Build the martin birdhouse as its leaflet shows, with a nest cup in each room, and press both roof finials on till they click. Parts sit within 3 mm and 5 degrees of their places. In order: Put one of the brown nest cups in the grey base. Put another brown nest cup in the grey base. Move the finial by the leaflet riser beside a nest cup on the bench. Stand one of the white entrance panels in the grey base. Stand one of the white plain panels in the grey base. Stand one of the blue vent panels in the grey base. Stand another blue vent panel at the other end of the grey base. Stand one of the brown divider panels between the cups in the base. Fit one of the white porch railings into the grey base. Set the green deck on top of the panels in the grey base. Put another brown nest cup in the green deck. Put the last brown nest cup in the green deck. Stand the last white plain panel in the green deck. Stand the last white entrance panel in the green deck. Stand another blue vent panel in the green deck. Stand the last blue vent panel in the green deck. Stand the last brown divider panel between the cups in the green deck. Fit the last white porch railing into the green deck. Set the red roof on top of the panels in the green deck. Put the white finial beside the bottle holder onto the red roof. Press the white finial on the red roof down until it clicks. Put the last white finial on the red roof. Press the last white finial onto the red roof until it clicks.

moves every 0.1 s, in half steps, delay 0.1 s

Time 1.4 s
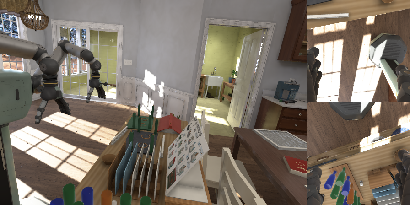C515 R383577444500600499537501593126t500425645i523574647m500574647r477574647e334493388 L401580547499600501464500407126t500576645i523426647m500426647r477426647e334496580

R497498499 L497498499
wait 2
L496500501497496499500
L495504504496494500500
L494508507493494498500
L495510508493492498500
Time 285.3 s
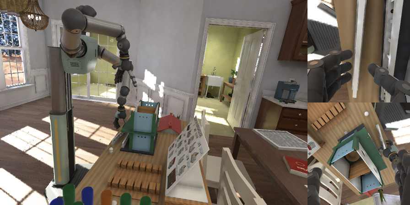C515 R458543526510599514417500556126t500425645i523574647m500574647r477574647e406468459 L442651589499600500597501476026t500524645i523481646m500481646r477481646e442529643

Lt500499500i500499500m500499500r500499500
Lt500500501m500497501r500497501
R498498505 L498498501i500499500
Lm500499500r500499500
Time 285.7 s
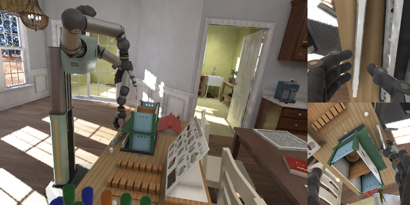C515 R458543525510599514417500556126t500425645i523574647m500574647r477574647e406468459 L442651588499600500597501476026t500523645i523480646m500479647r477479647e442529643

hold
hold
L498516505
L498536507e485534499
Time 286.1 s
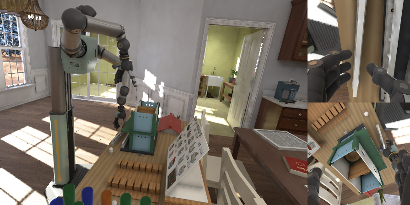C515 R458543526510599514417500556126t500425645i523574647m500574647r477574647e406468459 L442652589499600500597501476026t500522645i523479646m500479646r477479646e442530642

L496548508e477548502
L498548507e478544498
L499540503
L498530501e484528491
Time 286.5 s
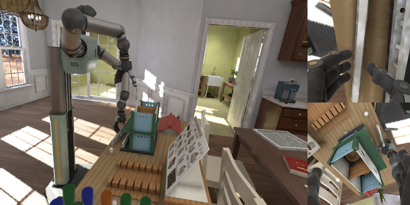C515 R458543526510599514417500556126t500425645i523574647m500574647r477574647e406468459 L442663590499600501597502476026t500522645i523479646m500479646r477479646e437539642

L498516501e489518498
Le496508500
hold
hold
Lt500496500i500503500m500503500r500503500
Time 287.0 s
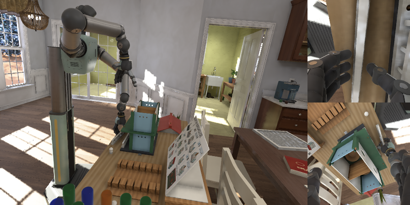C515 R458543526510599514417500556126t500425645i523574647m500574647r477574647e406468459 L442665590499600501597501476026t500522645i523479646m500479646r477479646e436541642

Lt500494500i500504500m500505500r500505500
Li500504500
Lt500494500i500504500m500505500r500505500
Lt500494500i500504500m500505500r500505500
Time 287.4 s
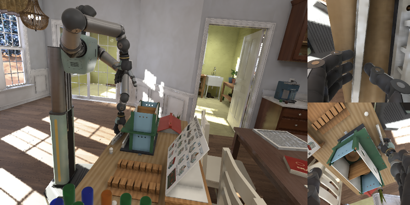C515 R458543526510599514417500556126t500425645i523574647m500574647r477574647e406468459 L442665590499600501597501476016t500517645i523483646m500484646r477484646e436541642

Lt500494500i500504500m500505500r500505500
Li500505500m500505500r500505500
Lt500499500i500505500m500500499r500500499
Lt500495498i500501499m500502499r500502499
Lt500491496i500502499m500503499r500504499
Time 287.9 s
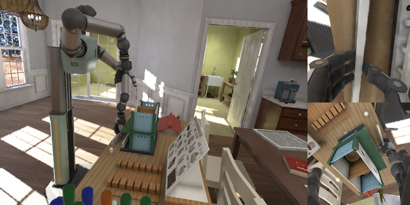C515 R458543526510599514417500556126t500425645i523574647m500574647r477574647e406468459 L442665590499600501597501476010t500514646i523487647m500487647r477487647e436541642

Lt500488494i500504498m500505498r500506498
Lm500506498
Li500505498r500506498
Lt500490496i500506498
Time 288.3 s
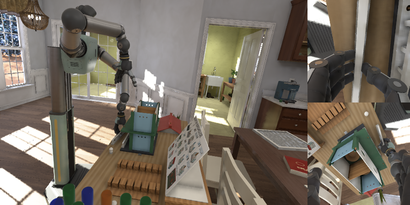C515 R458543526510599514417500556126t500425645i523574647m500574647r477574647e406468459 L442665590499600501597501476007t500512645i523487647m500487646r477487647e436541642

Lm500506498
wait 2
L498468501
L496436501
L491412499499496498500
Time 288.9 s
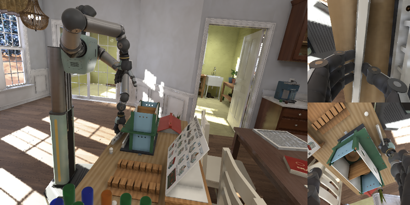C515 R458543526510599514417500556126t500425645i523574647m500574647r477574647e406468459 L442660590499600500597501476008t500512645i523487647m500487646r477487647e438537644

L486400497501494497500
L499388485500492496500
L520384478500490496500
L543388472503490501500e523432481
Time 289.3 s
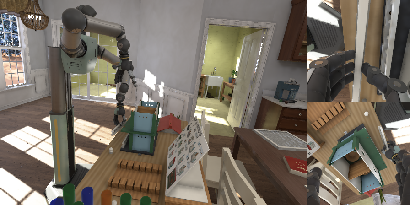C515 R458543526510599514417500556126t500425645i523574647m500574647r477574647e406468459 L441638587502600500598498481008t500512645i523487647m500487646r477487647e444525648

L559396470505490507500e519432472
L570412470503490508500e514444467
L567436473500492504500
L544470482496496501500
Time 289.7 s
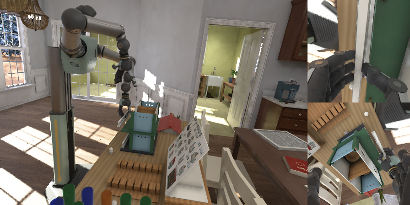C515 R458543525510599514417500556126t500425645i523574647m500574647r477574647e406468459 L455617580498600502599502489008t500512645i523487647m500487646r477487647e447513643

L523496492
L508504497
hold
hold
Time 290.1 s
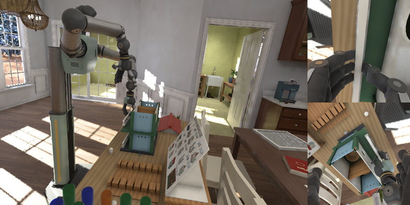C515 R458543526510599514417500556126t500425645i523574647m500574647r477574647e406468459 L460616578498600500599502490008t500512645i523487647m500487646r477487647e447513641

hold
L497502503
L497506503
L499508503
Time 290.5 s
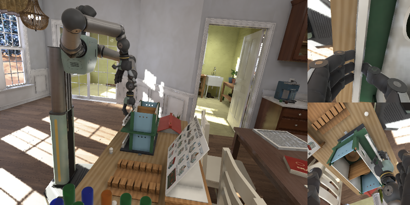C515 R458543526510599514417500556126t500425645i523574647m500574647r477574647e406468459 L460616578498600500599502490008t500512645i523487647m500487646r477487647e447513641

L499508503
L497510503500498500500
L497510503
L496510501
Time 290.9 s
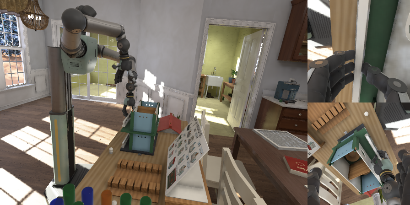C515 R458543526510599514417500556126t500425645i523574647m500574647r477574647e406468459 L460619578498600500600502490008t500512645i523487647m500487646r477487647e446515641

L498510501
L498510501
L499508503
L497508503
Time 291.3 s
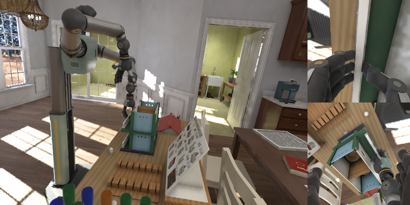C515 R458543526510599514417500556126t500425645i523574647m500574647r477574647e406468459 L460621578498600500600502490008t500512645i523487646m500487646r477487647e446516640

L496506501
hold
hold
L496500501t500493497i500504498m500504498r500505498
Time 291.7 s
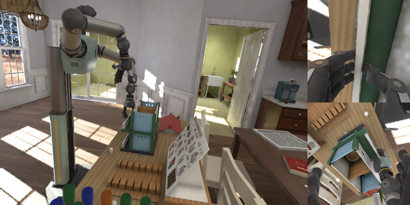C515 R458543526510599514417500556126t500425645i523574647m500574647r477574647e406468459 L460622578498600500600502490008t500512645i523487646m500487646r477487647e446517640

L496498501t500498500i500501500m500501500r500501500
Lt500501500i500499500m500499500r500499500
L496496501
Li500499500m500499500r500499500
Lt500501500i500499500m500499500r500499500
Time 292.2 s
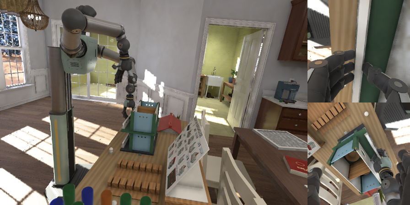C515 R458543526510599514417500556126t500425645i523574647m500574647r477574647e406468459 L460622578498600500600502490011t500514645i523486647m500486647r477486647e446517640

L499498503t500503500i500496500m500496500r500496500
Lt500508500i500494500m500494500r500494500
Li500496500m500495500r500496500
Lt500505500m500498500
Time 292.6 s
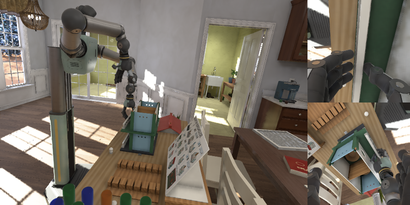C515 R458543526510599514417500556126t500425645i523574647m500574647r477574647e406468459 L460622578498600500600502490021t500519645i523481647m500481647r477481647e446517640

Lt500502500
hold
hold
R507486525500496500500 L497478503t500502500i500497500m500498500r500497500
R517472551500492500500 L496460508499500498500t500506500i500494500m500494500r500494500
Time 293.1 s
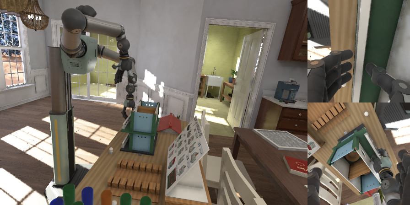C515 R458542527509598515416500555126t500425645i523574647m500574647r477574647e407466460 L459620578498600500600502490024t500522645i523481647m500480647r477480647e446516641

R528460577498486501500 L497466531494498496500t500509500i500491500m500491500r500491500
R534454594498480501500 L492482560491494493500t500511500i500489500m500489500r500489500
R537450601498476501500e557444581 L491490593484490487500
R535448602500474500500e551446586 L490494612481486483500
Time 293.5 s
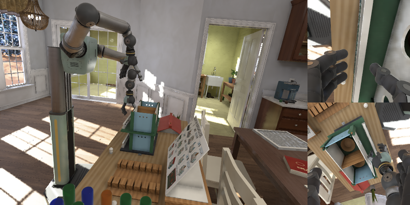C515 R466533545507599514410500543126t500425645i523574647m500574647r477574647e420455475 L459615590504600494600495495044t500531645i523470647m500470647r477470647e447513659

R534448598500472500500 L488496619481486483500
R533448596500472500500 L488496619482486485500
R534450594502472499500 L490498619483484487500e427494650
R537450595502472499500 L493500620485484488500e415490640
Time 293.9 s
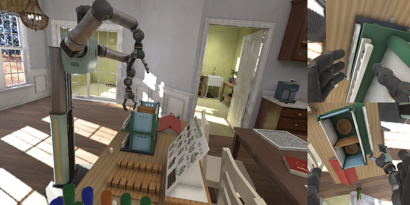C515 R475522566503599515403499523126t500425645i523574647m500574647r477574647e429446495 L457615615517597482598484507048t500534645i523468647m500468647r477468647e435512694

R539448594501472497500 L495502621488484490500
R537450595499474498500 L497504620490484491500
R533452590500478500500e504468616 L498506618496482495500
R530456583502482499500e491468614 L501508619502480499500
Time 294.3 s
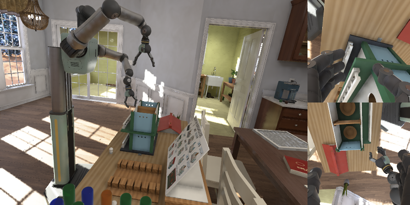C515 R483511587500599515400499504126t500425645i523574647m500574647r477574647e433439519 L457616642526594478595479521048t500534645i523468647m500468647r477468647e414511718

R524464559501488497500e492480588 L503510614510478503500
R515478535501492497500e499494560 L503514612516476509500
R509488512 L502516610520474514500
L498518611521474518500
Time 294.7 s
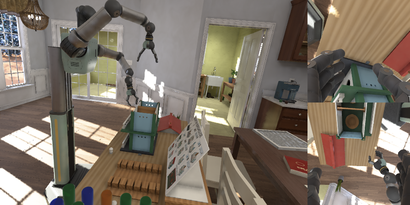C515 R487506597499599515400500497126t500425645i523574647m500574647r477574647e431436532 L457619668523597492592482536048t500534645i523468647m500468647r477468647e406508724

L496516610518476515500e493492505
L491516614513478512500e484490510
R494498500 L489514615510478509500
L490512617507478506500
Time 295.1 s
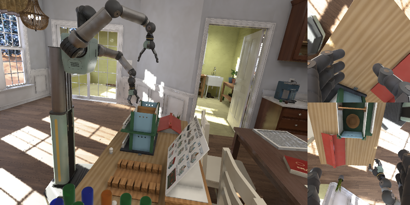C515 R488506597500599516400500497126t500425645i523574647m500574647r477574647e431436532 L456623693513599504586486550048t500534645i523468647m500468647r477468647e401506727

L491510616504480505500
L491508614501482504500
L494508611500482504500
L496506604499482503500e487500505
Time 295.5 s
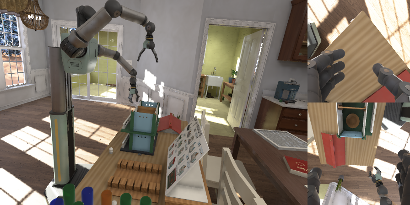C515 R487506597500599516400500497126t500425645i523574647m500574647r477574647e431436532 L454626718509599507578489562048t500534645i523468647m500468647r477468647e394506730

L499502577500486500500e496496501
L498500552500492500500
L500498523500496500500
L498498507
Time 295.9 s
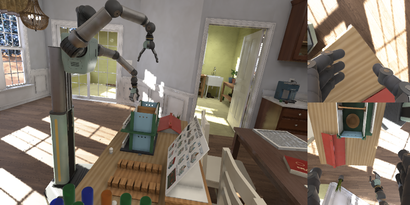C515 R488506597500599516400500497126t500425645i523574647m500574647r477574647e431435532 L454626731508599506573490567048t500534645i523468647m500468647r477468647e392506731

hold
hold
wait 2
R497500497 L498498494
R497500492
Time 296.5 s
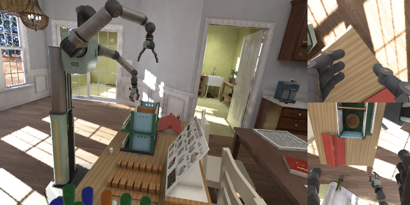C515 R488506597500599516400500497126t500425645i523574647m500574647r477574647e431435532 L454626731508599507573490567048t500534645i523468647m500468647r477468647e393506731

L499496496
L499496496
hold
hold
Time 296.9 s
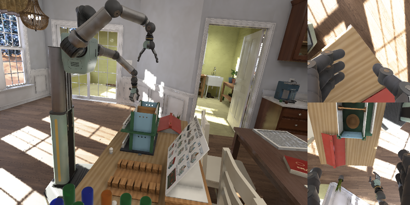C515 R488506596500599516400500497126t500425645i523574647m500574647r477574647e431435531 L454626730508599507573490567048t500534645i523468647m500468647r477468647e393506731

B500501498
B500504492
B499508482
B497512471
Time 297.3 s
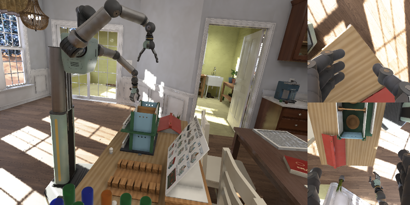C515 R487506594500599516400500500126t500425645i523574647m500574647r477574647e430435531 L458626729508599506575490565048t500534645i523468647m500468647r477468647e396506731

B496516460
B496520451
B496523443
B495526436
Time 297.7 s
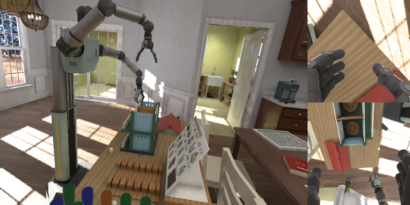C515 R484506583502599515401500514126t500425645i523574647m500574647r477574647e418435528 L474626720509599505584490554048t500534645i523468647m500468647r477468647e414506731

B495529431
B495531426
B495532422
B495532422
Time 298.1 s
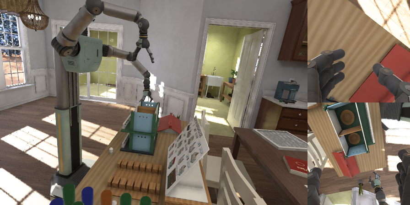C515 R477506566506599515406500535126t500425645i523574647m500574647r477574647e400436527 L498626703510599503593490534048t500534645i523468647m500468647r477468647e441506726

B495532421
B495531423
B495530426
B495529430
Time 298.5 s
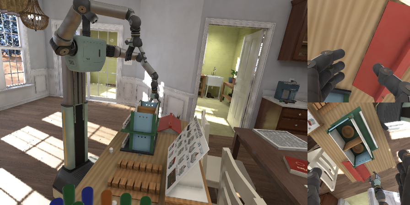C515 R466506550509599513417500556126t500425645i523574647m500574647r477574647e382436530 L517626678510599501599490512048t500534645i523468647m500468647r477468647e467506714

B495526436
B496523444
B496520452
B497515462
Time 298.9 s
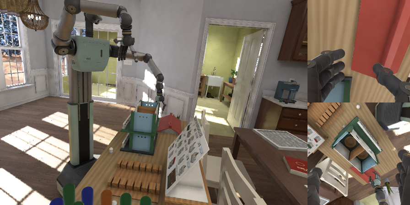C515 R455506541511599511428500570126t500425645i523574647m500574647r477574647e369436535 L528626658510599499599490494048t500534645i523468647m500468647r477468647e485506702

B498511471
B499507482
hold
hold
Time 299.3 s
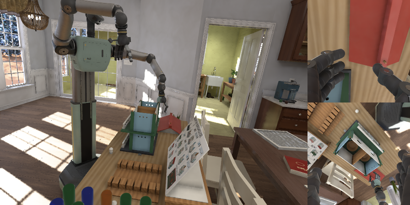C515 R451506537512599511433500574126t500425645i523574647m500574647r477574647e365436537 L531626650510599498599490488048t500534645i523468647m500468647r477468647e491506697

hold
hold
hold
hold
R496504500 L497502499
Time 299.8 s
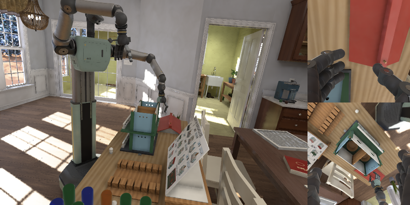C515 R451506537512599510432500574126t500425645i523574647m500574647r477574647e365435537 L530626650510599498599490489048t500534645i523468647m500468647r477468647e490506697

R496516500e507520502 L497514499e502520495
R496532500e508536504 L496530500e502536495
R496544500e507546502 L496544501e502544493
R496548501e506548498 L498548501e503546490
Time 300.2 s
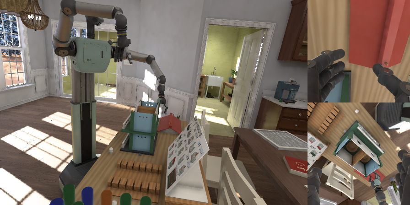C515 R451511537512599511432500574126t500425645i523574647m500574647r477574647e365442537 L530632650510599498599490488048t500534645i523468647m500468647r477468647e491512696

R496546501e506546500 L498544501e502546493
R496536500e506542504 L496534500e501542497
R494522500e506534511 L496520500e501534502
L496506501
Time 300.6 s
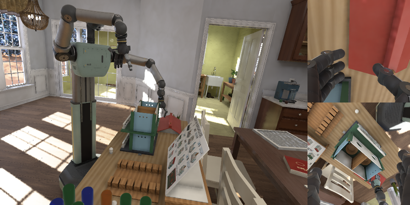C515 R451521537512599511432500574126t500425645i523574647m500574647r477574647e365450537 L530641650510599498599490488048t500534645i523468647m500468647r477468647e490521697

hold
hold
hold
hold
